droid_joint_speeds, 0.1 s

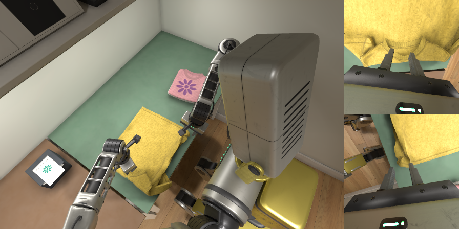R joints 98 37 -106 140 -104 79 12, 289 -105 832, 16 1 -99, 99 4 16, 36. L joints 109 44 -119 110 -82 71 -45, 415 184 838, 0 0 -100, -96 28 0, 39. Torso joints 319. Base. Camera 137 228 1595, 31 -41 -86, -81 -58 -2

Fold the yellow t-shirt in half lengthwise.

[-0.05, -0.03, -0.08, 0.03, -0.14, 0.02, 0.08, 0.69, 0.05, -0.09, -0.22, 0.02, -0.01, -0.21, 0.75, 0.65, 0.001, 0.000, 0.000, 0.00]
